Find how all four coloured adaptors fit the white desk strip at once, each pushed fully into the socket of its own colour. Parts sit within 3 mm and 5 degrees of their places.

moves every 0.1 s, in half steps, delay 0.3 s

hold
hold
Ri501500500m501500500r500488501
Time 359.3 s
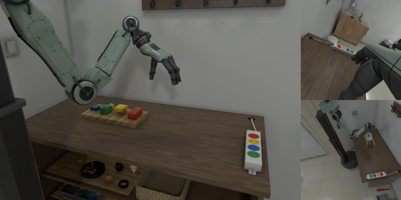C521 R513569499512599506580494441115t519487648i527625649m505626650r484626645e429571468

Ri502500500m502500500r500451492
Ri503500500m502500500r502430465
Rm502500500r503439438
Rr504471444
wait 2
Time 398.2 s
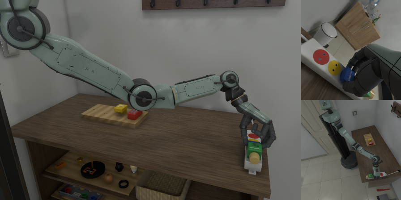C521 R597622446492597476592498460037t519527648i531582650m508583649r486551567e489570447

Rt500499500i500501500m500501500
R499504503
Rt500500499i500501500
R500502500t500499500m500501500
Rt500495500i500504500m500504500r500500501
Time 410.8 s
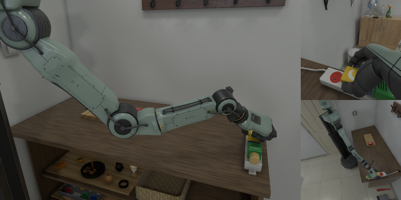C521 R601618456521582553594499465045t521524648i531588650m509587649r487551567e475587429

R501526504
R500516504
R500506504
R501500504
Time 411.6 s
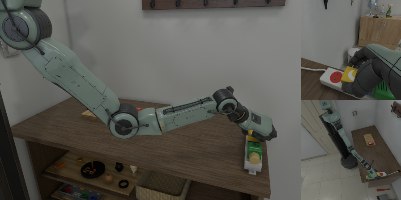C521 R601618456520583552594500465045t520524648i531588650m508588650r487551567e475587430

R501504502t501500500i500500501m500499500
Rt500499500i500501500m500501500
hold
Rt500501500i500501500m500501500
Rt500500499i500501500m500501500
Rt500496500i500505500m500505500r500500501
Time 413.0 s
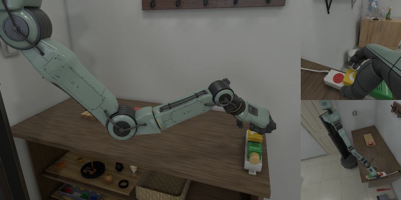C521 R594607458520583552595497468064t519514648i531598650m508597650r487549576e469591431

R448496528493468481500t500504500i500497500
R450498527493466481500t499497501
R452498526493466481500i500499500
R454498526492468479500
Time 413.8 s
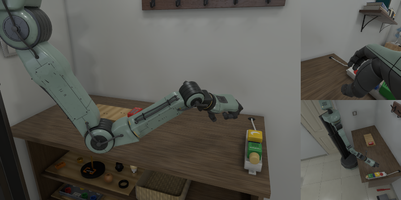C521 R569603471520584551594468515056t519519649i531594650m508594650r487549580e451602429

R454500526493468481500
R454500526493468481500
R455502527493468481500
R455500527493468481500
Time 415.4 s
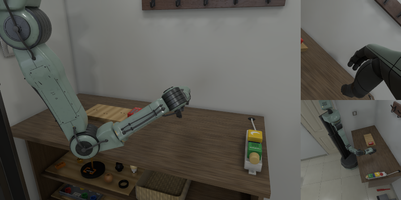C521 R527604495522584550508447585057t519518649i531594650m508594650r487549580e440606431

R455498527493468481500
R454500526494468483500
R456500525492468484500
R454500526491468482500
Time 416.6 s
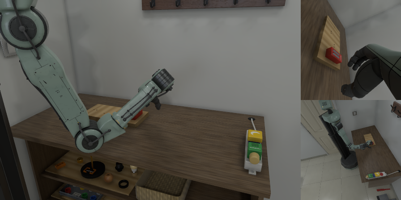C521 R495604513523583550427480566057t519518649i531594650m508594650r487549580e440605440

R437506536496474482500
R432510542495478487500
R442516540495484493500
R465524532497490497500
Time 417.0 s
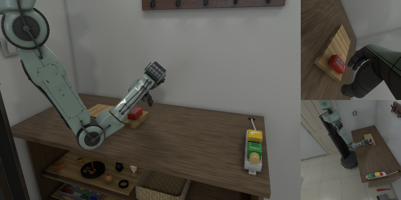C521 R485604519524582551414494550057t519518649i531594650m508594650r487549580e437605444

R484524519498496501500
R494512507
hold
R500498500500500500500
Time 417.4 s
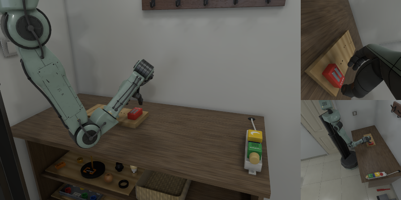C521 R474609527524583551409501541057t519518649i531594650m508594650r487549580e434606446

hold
hold
R507518512
R512538526
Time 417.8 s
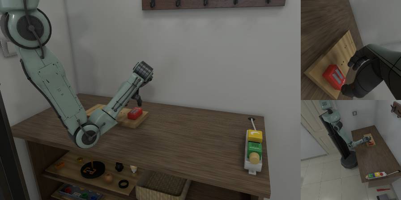C521 R474609528523583551409500541057t519518649i531594650m508594650r487549580e433606446

R512544527
R512540526502500499500
R509534520
R508528516t500502500i500499500m500498500
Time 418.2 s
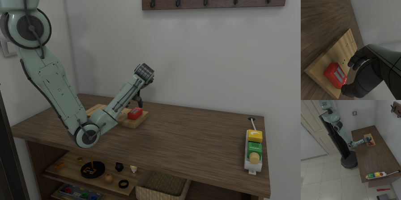C521 R475615531523583551409500541057t519518649i531594650m508594650r487549580e433606447

R507522512t500505500i500495500m500495500
R504516511m500495500
R502508506t500505500i500496500m500495500
Rt500504500i500496500m500495500
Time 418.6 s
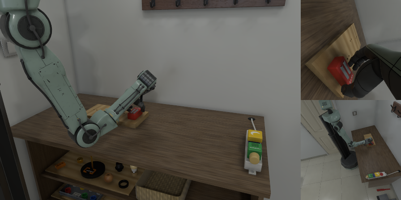C521 R477622536523583551409500541055t519519649i531594650m508593650r487549580e433606447

Rt500504500i500496500m500495500
Rt500499500i500496500m500499500
Ri500499501m500501500
Rt501517497i499494499m500492498r500500498
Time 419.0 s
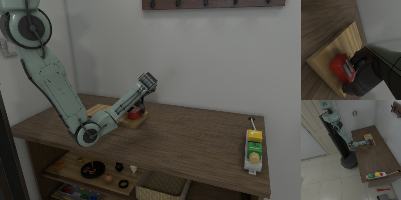C521 R478624537523583551409500541044t519524649i531588650m508587650r487549580e433606448

Rt503535490i499486496m499484494r500500496
R500492500t505546483i498479493m499478491
R500484500i498479494r500500496
R500472500i498478494m499477492r500500497
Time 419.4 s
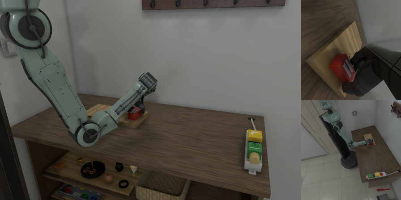C521 R478624537523583551409500541040t520526649i531586650m508586650r487549578e433606448

R500460500r500500497
R500440500t504543484r500500497
R500426500
R500426500i497477494r500501497
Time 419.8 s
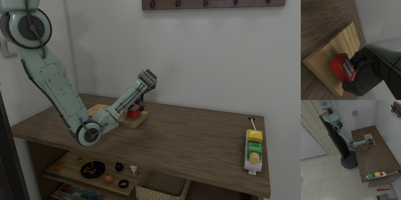C521 R478618537523583551409500541039t520528648i531586650m508586650r487549573e435605449

R500438500
R500464500
Rm499477491r500501498
hold
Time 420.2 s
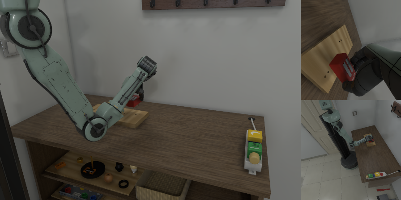C521 R478602537523583551409500541039t520527649i530586650m508586650r487550570e441602454

hold
Ri498477493r499502499
B500500495
B500500487
B500500477
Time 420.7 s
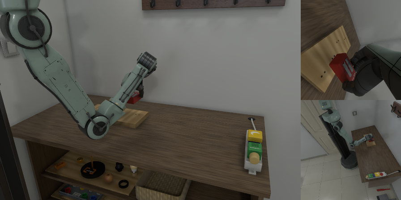C521 R478601537523583551409500541039t520527649i530586650m508586650r487551568e441602454

B500500468
R501498497 B500500460
B500500454
B500500449
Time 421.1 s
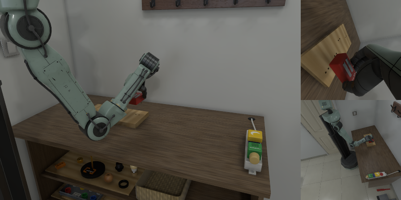C521 R485601531526583550412500547039t520527649i530586650m508586650r486552567e443602451

R502500499t503543484 B500500443
B500500439
B500500437
B500500436
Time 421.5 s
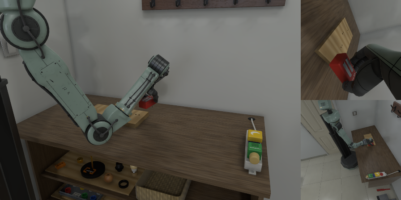C521 R501601514534583545420500560039t520527649i530586650m508586650r486552567e447602442

B500500437
B500500439
B500500442
B500500446
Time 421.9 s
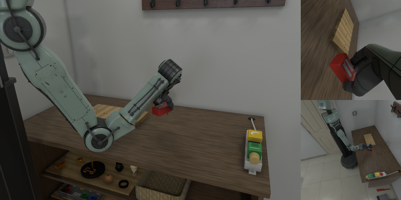C521 R519601487543583537435500576039t520527648i530586650m508586650r486552567e450602430

B500500451
B500500458
B500500466
R498500501 B500500474
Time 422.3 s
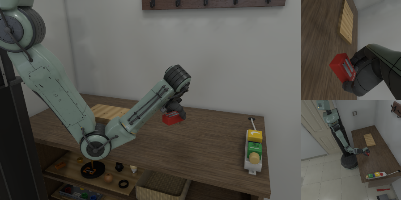C521 R528601465548583529448500586039t520527648i530586650m508586650r486552567e451602420

B500500483
R499498503 B500500492
B504500498
B512500500
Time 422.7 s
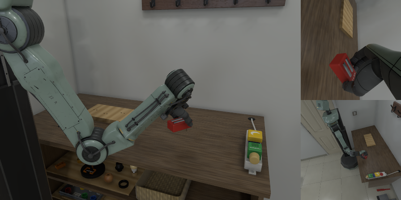C521 R531601456550583526454500589039t520527648i530586650m508586650r486552567e450602415

B522500501
B532500501
B541500501
B548500501
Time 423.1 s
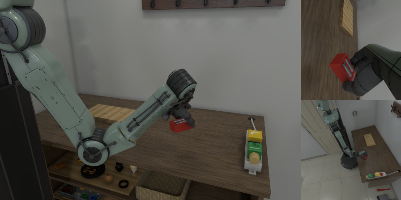C521 R535601454551582525455500589039t520527648i530586650m508586650r486552567e455602413

Rt502543484 B553500500
B556500500
B557500500
R500500500 B557500501
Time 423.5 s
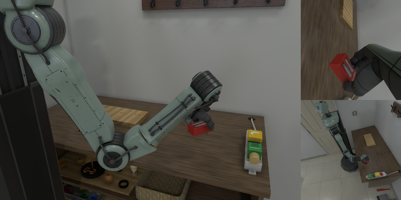C521 R554601446550583525455500589039t519527648i530586650m508586650r486552567e474602405

B554500501
B549500501
B542500500
B534500500
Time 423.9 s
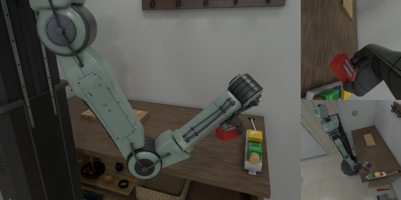C521 R578601437550583526455500589039t518527648i530586650m508586650r486552567e497602395

B525500500
B515500500
hold
hold
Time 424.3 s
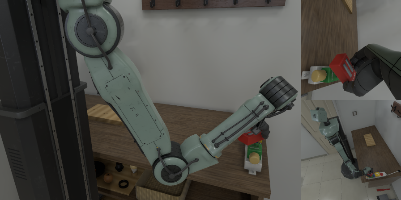C521 R593602431550583526454500589039t518527648i530586650m508586650r486552567e512602390

R500486517500506500500 B500500500
R507480531500514500500
R512486534500526500500
R507492531500534500500
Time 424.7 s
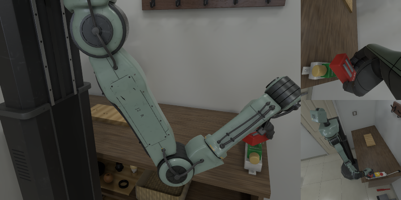C521 R593600432551583525456500590039t518527648i530586650m508586650r486552567e514602390

R502494527500536500500
R502496523502538499500
R504498522502538499500
R505498524500538500500
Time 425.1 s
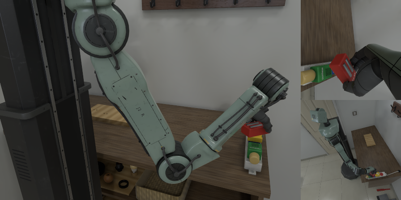C521 R596598438554583512478500598039t518527648i530586650m508586650r486552567e511603394

R505498524500538500500
R505496524500536500500
R505496524500536500500
R506496523502538499500
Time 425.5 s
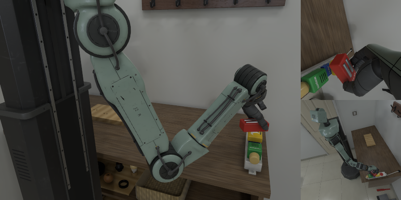C521 R597598443555583496508500600039t518527648i530586650m508586650r486552567e506605398

R506498523501538497500
R506498523499536498500
R507498525500536500500t504543484i498477493
R507498525500536500500
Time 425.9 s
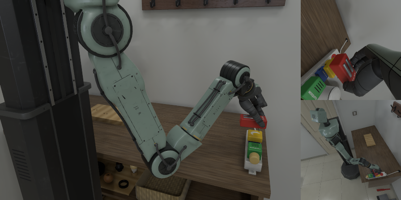C521 R599597447552583480536499593039t518527648i530586650m508586650r486552567e503605403

R506498523500536500500
R506500523500538500500
R508498523500538500500
R508498523500536500500
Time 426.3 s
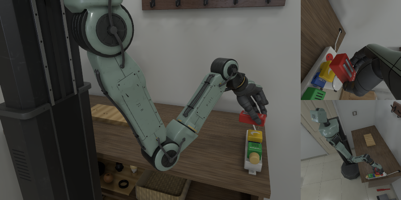C521 R600597452544583466561500579039t518527648i530586650m508586650r486552567e505603410

R508500523500536500500
R508500523500536500500
R508502523500536500500
R508502523500536500500
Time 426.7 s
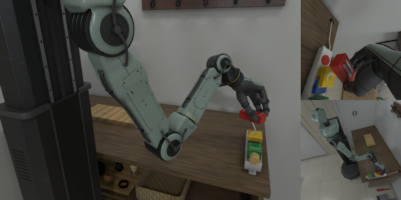C521 R601597457532583455582500558039t518527648i530586650m508586650r486552567e508599418

R509502520500538500500
R509504520502538499500
R509506520502536499500
R508506521500536500500
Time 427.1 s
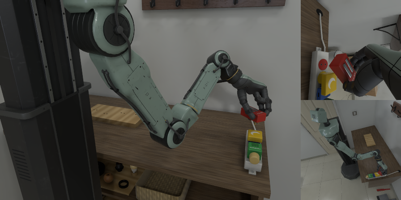C521 R603598462516584447596500528039t518527648i530586650m508586650r486552567e513593428

R507508519500536500500
R508510516500536500500
R507512514500536500500
R509516512500536500500t505543484
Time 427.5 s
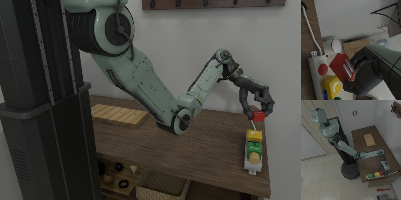C521 R604600465502584445600500503039t518527648i530586650m508586650r486552567e518586436

R508522510502536499500
R505528507502534499500
R503536503501524502500
R503536501503510501500
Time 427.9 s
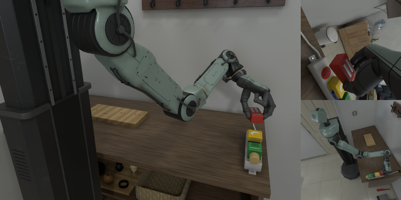C521 R605604468486584447597500475039t519527648i530586650m508586650r486552567e525576443

R500522500502502499500
hold
hold
R500500500
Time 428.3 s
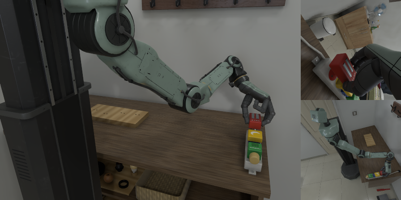C521 R605611469480584449593500464039t519527648i530586650m508586650r486552567e527573445

hold
R502504499
R502512499502502499500
R503514501502504499500
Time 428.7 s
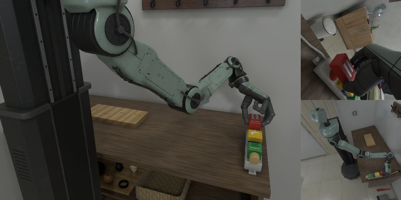C521 R605611469480584449593500464039t519527648i530586650m508586650r486552567e527573445

R504512500
R504510500
R500512500
R500512500
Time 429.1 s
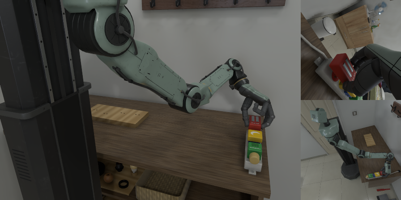C521 R606614469479584450593500462039t519527648i530586650m508586650r486552567e528572445

R500512500
R500510500
R500512500
R500508500
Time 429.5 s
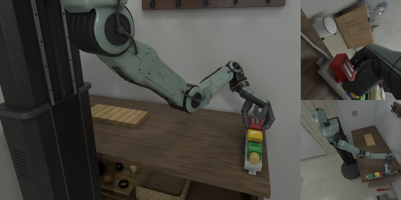C521 R606617469479584450593500462039t519527648i530586650m508586650r486552567e528572445

hold
R500506500
hold
hold
R500512500
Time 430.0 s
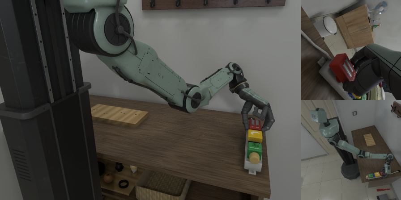C521 R606618469480584450593500462039t518527648i530586650m507586650r486552567e528573445

R500520500
R500524500
R500522500
R500528500
R500534500
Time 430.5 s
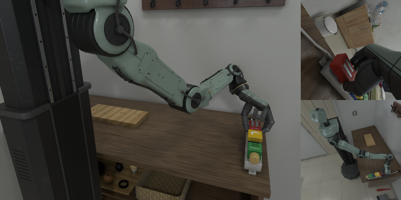C521 R606620469480584450592500462039t518527648i530585650m507585650r486552567e528572445

R500538500
R499534498i499479494
R497536499
R499534498
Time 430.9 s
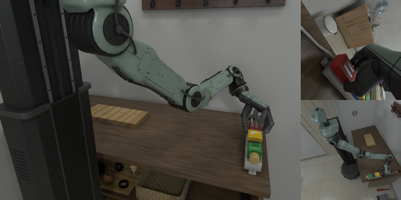C521 R606621469480584450592499461039t516527648i529585649m507585649r486552567e528572445

R499524498
R499512498
R499504498
R497498499
